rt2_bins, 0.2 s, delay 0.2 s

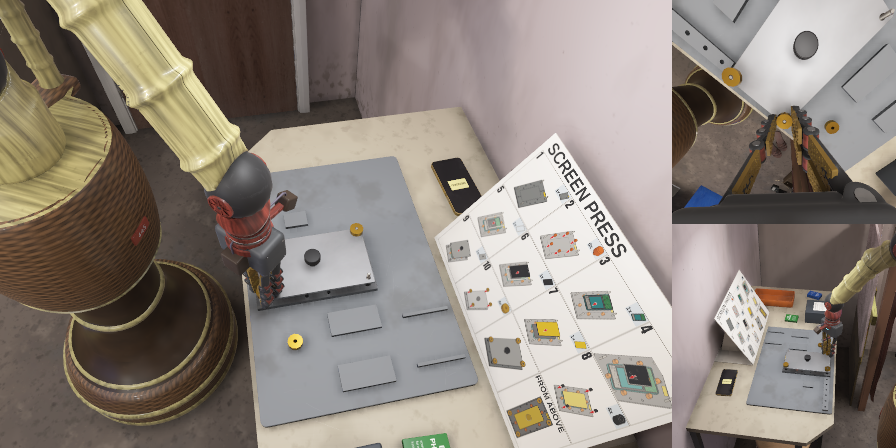R 519 -110 62, -1 0 -100, 93 -36 0, 24. Base. Camera 716 -440 779, -12 56 -82, 97 24 2

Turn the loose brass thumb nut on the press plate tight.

0 128 127 129 128 129 43 217 128 128 128
